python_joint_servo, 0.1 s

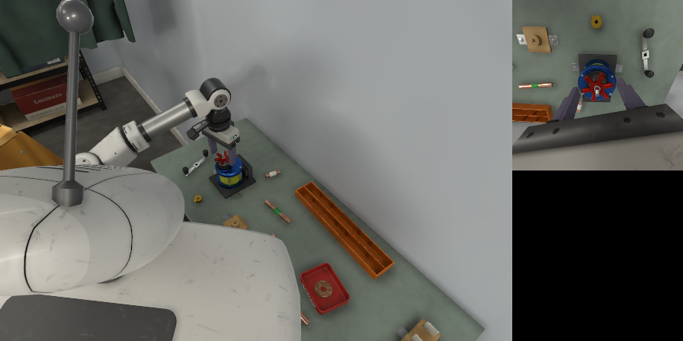R joints -54 101 73 106 75 103 158, 700 1 137, 0 0 -100, 54 84 0, 68. Torso joints 562. Camera 28 -186 826, 67 8 -74, 11 -99 -1
arm.servo_j([-0.950, 1.763, 1.275, 1.850, 1.301, 1.797, 2.754])
arm.gripper.move(0.068)
torso.move(0.562)

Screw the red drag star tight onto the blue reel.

arm.servo_j([-0.953, 1.773, 1.283, 1.849, 1.294, 1.787, 2.653])
